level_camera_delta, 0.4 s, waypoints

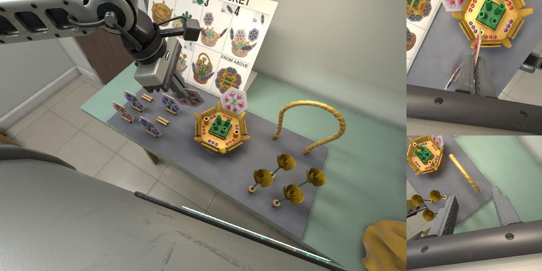R 332 188 186, -28 85 45, 85 0 52, 50. L -48 322 306, 37 93 9, -20 17 -96, 4. Base. Head 19 60. Camera 504, 0 87 50, 100 0 0

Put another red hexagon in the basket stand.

R500500500 L592493444522455499496 B500500500 E500499
